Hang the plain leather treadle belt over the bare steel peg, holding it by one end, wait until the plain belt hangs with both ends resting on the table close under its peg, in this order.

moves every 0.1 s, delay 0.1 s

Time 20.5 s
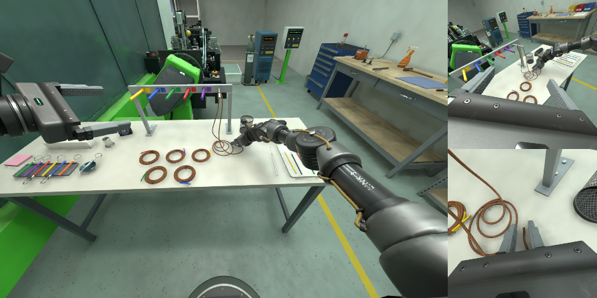C543 R516646420446570548567500575025e571572329 L436543333555531578567540437110e344536252

R519469477500506500500
R524463468500507500517e559458493
R525461463500507500500
R525463462500507500537
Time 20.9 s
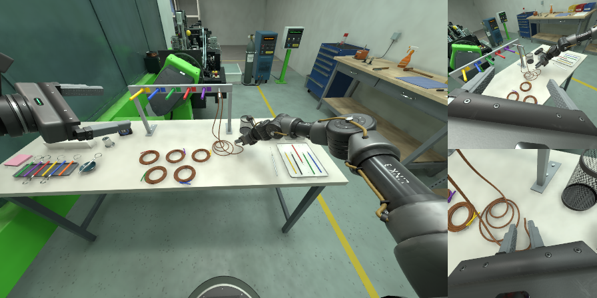C543 R523633411451569553573500568025e593556327 L436543333555531578567540437110e344536252

R523465464499507500500
R520470469499507500540
R515477477500505500540
R509487486500503500540
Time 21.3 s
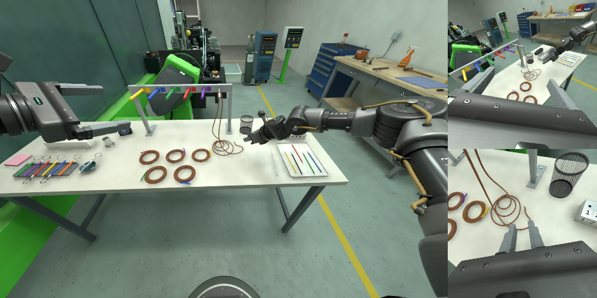C543 R531620398456569557579500561030e606547321 L436543333555531578567540437110e344536252

R505494494
R501499499499500500500
hold
hold
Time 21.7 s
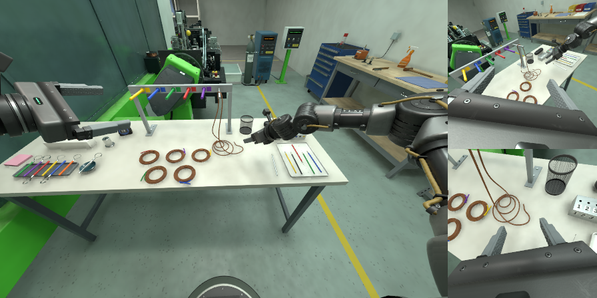C543 R534617394457569558581500559070e610545319 L436543333555531578567540437110e344536252

hold
hold
hold
hold
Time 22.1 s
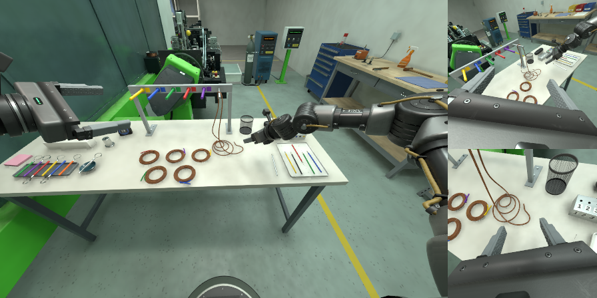C543 R534617394457570558580500559070e610545319 L436543333555531578567540437110e344536252

hold
hold
hold
hold
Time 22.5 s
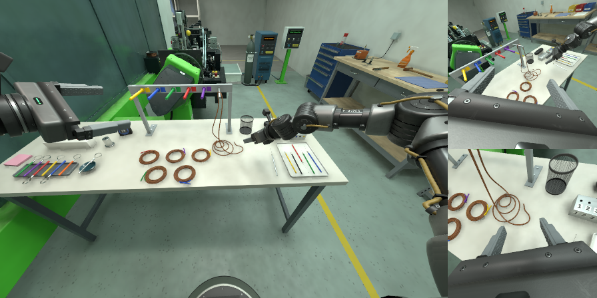C543 R534617394457570558580500559070e610545319 L436543333555531578567540437110e344536252

hold
hold
hold
hold
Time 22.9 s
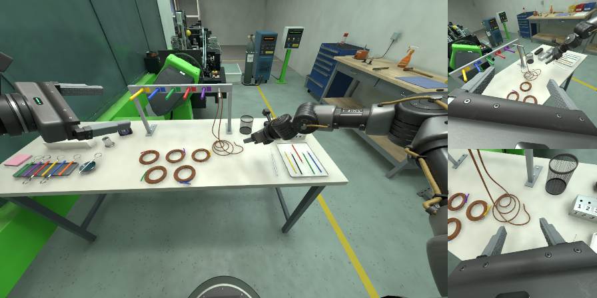C543 R534617394457570558580500559070e610545319 L436543333555531578567540437110e344536252

hold
hold
hold
hold
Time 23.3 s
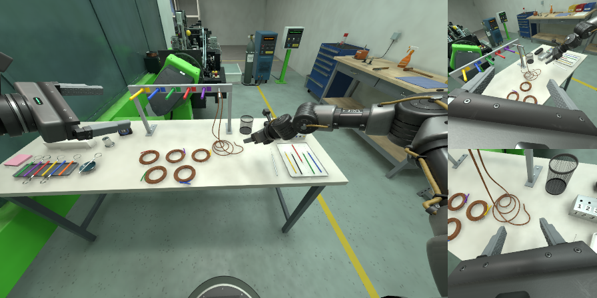C543 R534617394457570558580500559070e610545319 L436543333555531578567540437110e344536252

hold
hold
hold
hold
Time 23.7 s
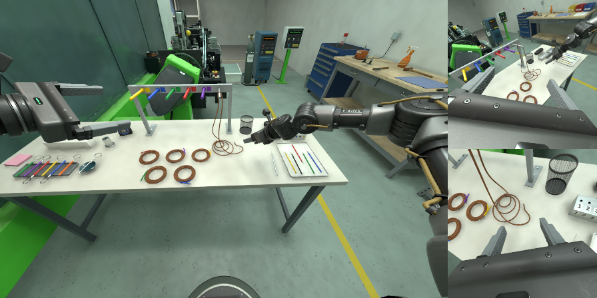C543 R534617394457570558580500559070e610545319 L436543333555531578567540437110e344536252

hold
hold
hold
hold
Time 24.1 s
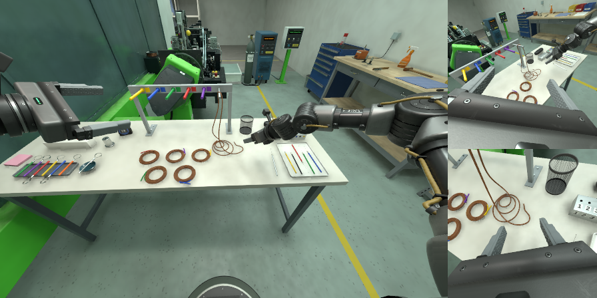C543 R534617394457570558580500559070e610545319 L436543333555531578567540437110e344536252

hold
hold
hold
hold
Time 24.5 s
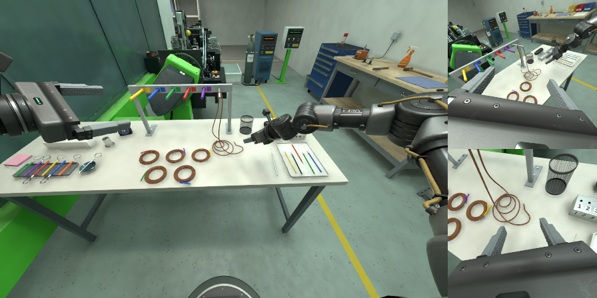C543 R534617394457570558580500559070e610545319 L436543333555531578567540437110e344536252

done
